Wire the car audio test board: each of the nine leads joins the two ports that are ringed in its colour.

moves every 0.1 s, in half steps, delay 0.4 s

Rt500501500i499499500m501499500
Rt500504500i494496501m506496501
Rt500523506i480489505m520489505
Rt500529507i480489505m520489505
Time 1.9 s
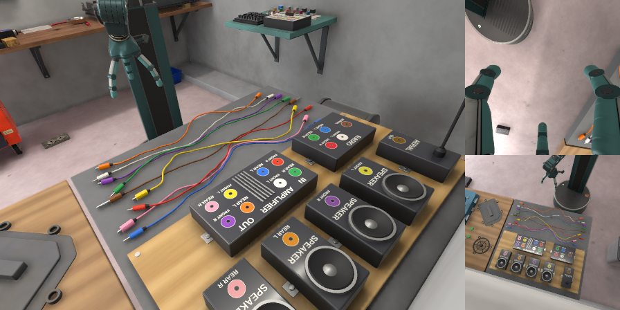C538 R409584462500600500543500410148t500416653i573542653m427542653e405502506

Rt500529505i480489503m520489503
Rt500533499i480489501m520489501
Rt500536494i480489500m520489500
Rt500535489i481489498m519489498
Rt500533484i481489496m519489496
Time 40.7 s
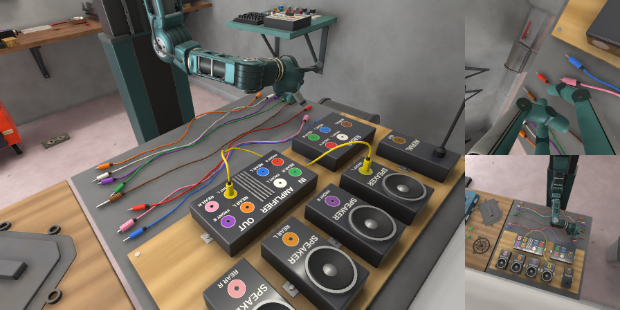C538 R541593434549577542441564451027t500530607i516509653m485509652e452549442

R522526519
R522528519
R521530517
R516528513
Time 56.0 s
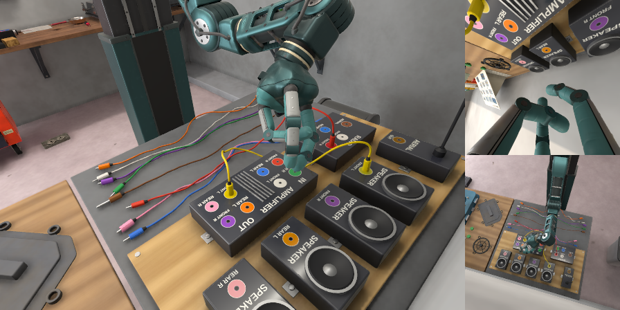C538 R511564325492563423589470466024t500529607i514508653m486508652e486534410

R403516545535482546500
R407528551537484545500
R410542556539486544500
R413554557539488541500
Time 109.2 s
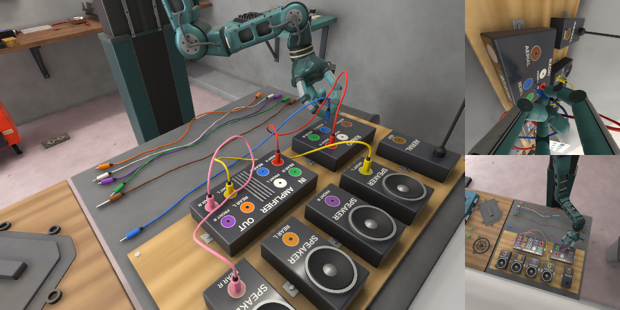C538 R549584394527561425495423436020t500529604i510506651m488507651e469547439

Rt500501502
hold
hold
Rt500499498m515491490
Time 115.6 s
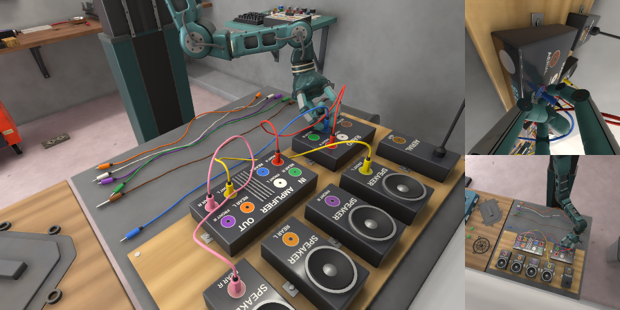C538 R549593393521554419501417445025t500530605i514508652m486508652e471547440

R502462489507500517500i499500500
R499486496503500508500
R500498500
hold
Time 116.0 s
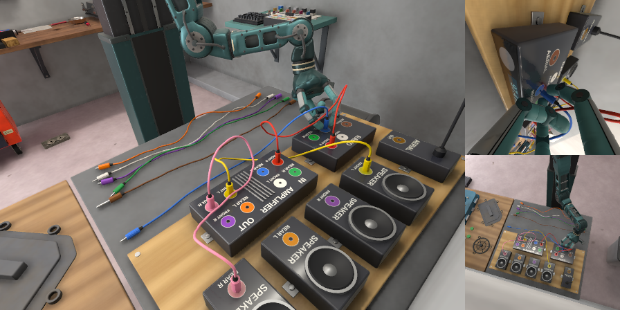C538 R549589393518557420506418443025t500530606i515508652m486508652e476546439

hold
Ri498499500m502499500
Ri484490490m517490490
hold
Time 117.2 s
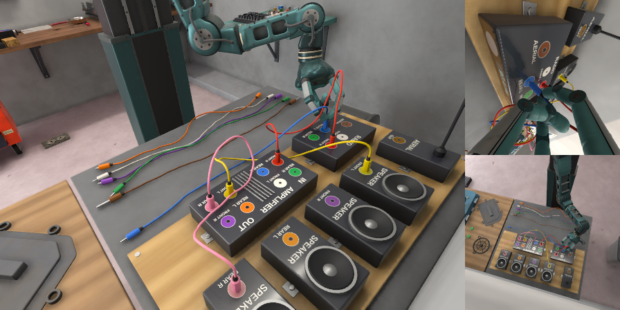C538 R549586392515560421511420441015t500529606i508505649m492505649e478545438

hold
R501502497
R499506496
R501512497
R499518498
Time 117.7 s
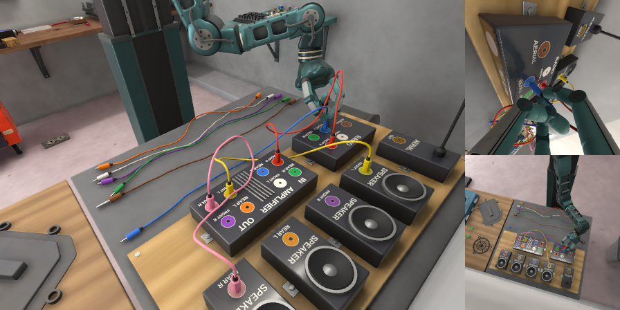C538 R549586392515560421511420441015t500529604i508505649m492505649e478545438

R499522498
R497528499
R497532499
R497532499
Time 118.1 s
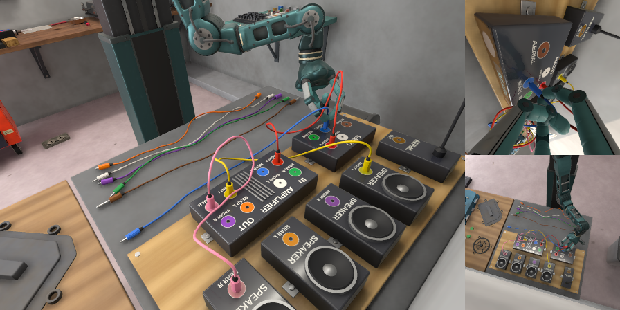C538 R549587391515559421510419442015t500529604i508504648m492505648e478545438

R497528502
R497526502t500500501
Rt500500502
hold
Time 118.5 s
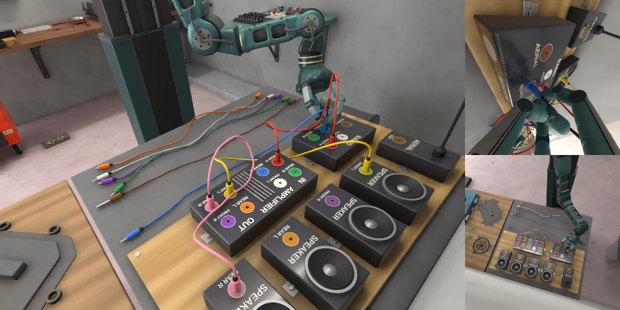C538 R550589390515559420510419442013t500529604i507504647m493504647e478545438

Ri503502500m498501500
Ri508505499m492504499
Rt500500498m492504499
Ri508505499m492505499
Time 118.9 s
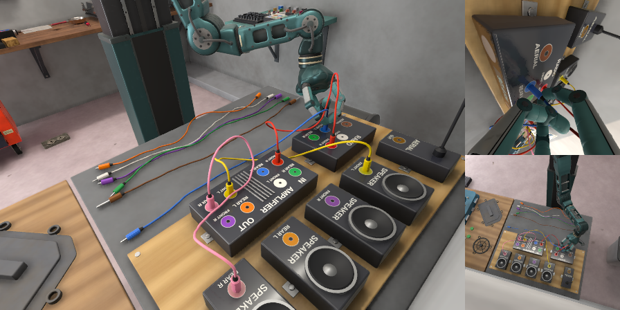C538 R550589390516558420509419442013t500529606i507504647m493504647e478545438

Ri506503501m495503502
Ri500500504m501499504
Ri494496502m506497502
Rt500500501i493496502m505497502
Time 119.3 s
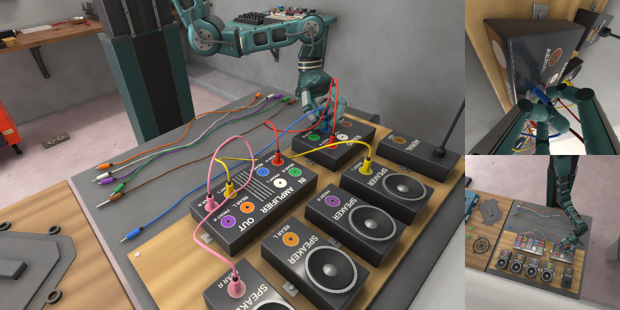C538 R549593391515560421511420441026t500529605i515509646m485509646e478545438

Rt500500502i497498503m501499503
Ri500500503
hold
Rm500500501
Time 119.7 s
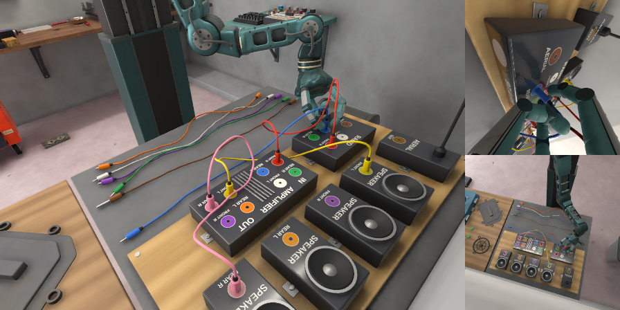C538 R549592391515560421511420441023t500529604i514508649m487507649e478545438

Rt500500498
hold
R498494508
R495482525
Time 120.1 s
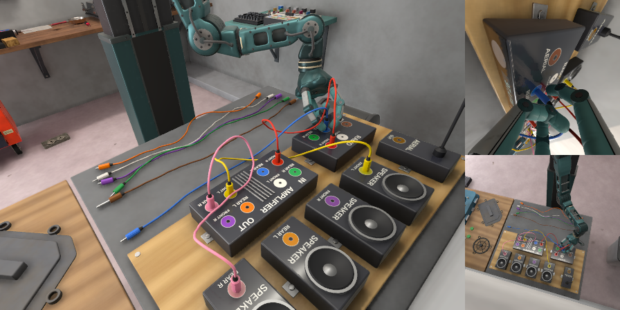C538 R549592391515560421511420441024t500529606i514508652m486508652e478545438

R490454550508500502500
R487420575521500503500t500500501
R482412564516490502500t500500502
R479426526497474495500
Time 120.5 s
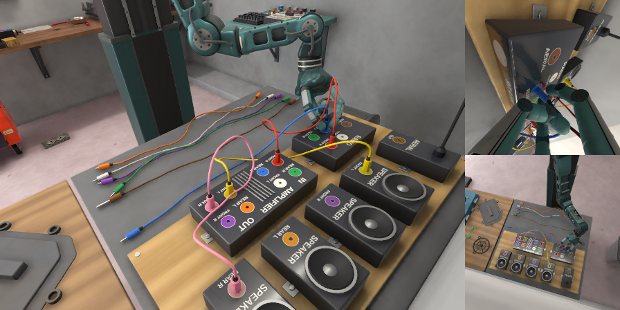C538 R549591393515560421511420441024t500529604i514508652m486508652e477545439

R466450484481462496500
R450468454474458505500
R436480435474460515500
R431488428475464524500
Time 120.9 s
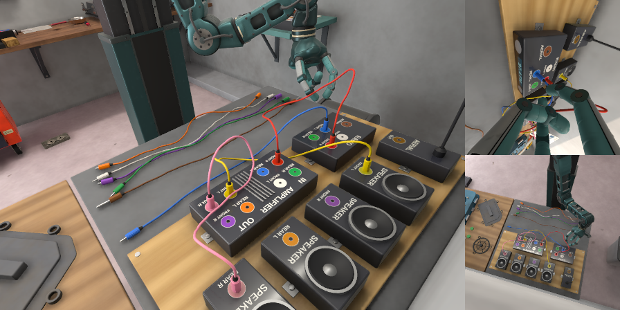C538 R545574405522565428516424437024t500530606i514508652m486508652e474546441

R428490427476468530500
R425492430477470534500
R423492431481474536500
R422490432483476540500
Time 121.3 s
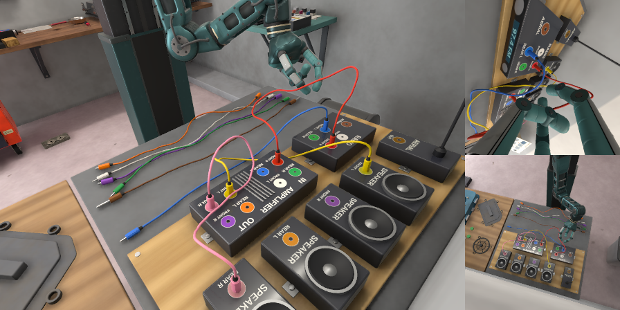C538 R533569392539555426539418459024t500529606i514508652m486508652e459549441

R421488435485478543500
R421488437486480545500
R421486442490480547500
R422488443492480550500
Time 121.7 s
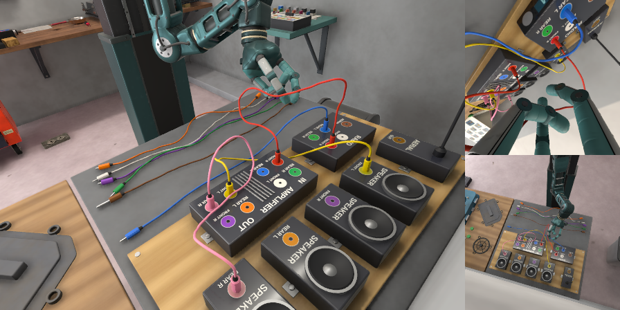C538 R517567378540555427566427481024t500530606i514508652m486508652e452549443

R422490443495482551500
R422492446497482554500
R424496450500482555500
R426500453505482554500
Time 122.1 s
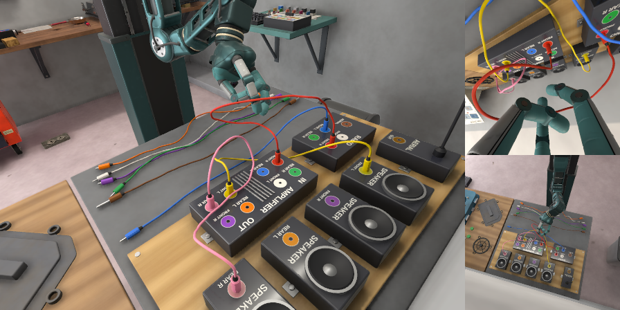C538 R500564365532562429588453498024t500529606i514508652m486508652e451549443

R430506455507482555500
R433514456509482554500
R436524461512484554500
R438530464513484553500
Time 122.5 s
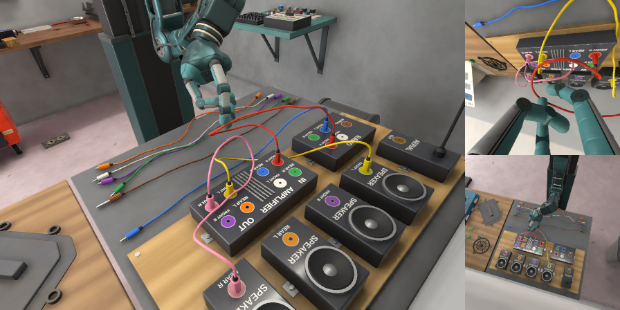C538 R483564354515572433599490511024t500530606i514508652m486508652e453549441

R442540466517486551500
R444548470520488552500
R448554472520488552500
R451562472521488551500
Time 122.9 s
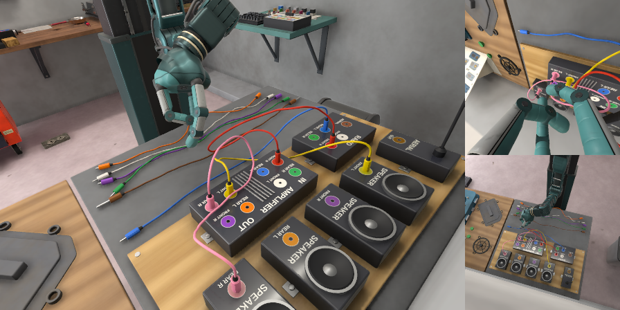C538 R468569346493580440593527525024t500529606i514508652m486508652e455549438

R459566474521490546500
R467562479518492538500
R478552485515494526500
R487536492510496515500
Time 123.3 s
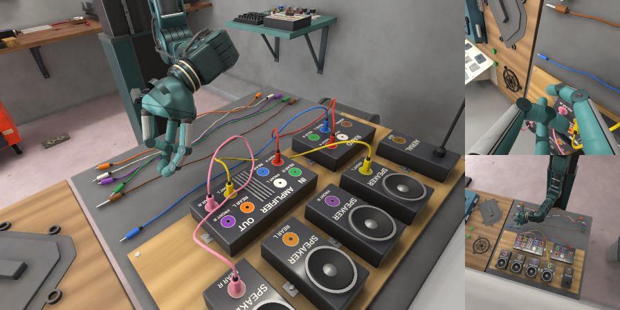C538 R456580340467581451574554539024t500530606i514508652m486508652e457548433

R492520496503498508500
R496512498501498504500
hold
hold
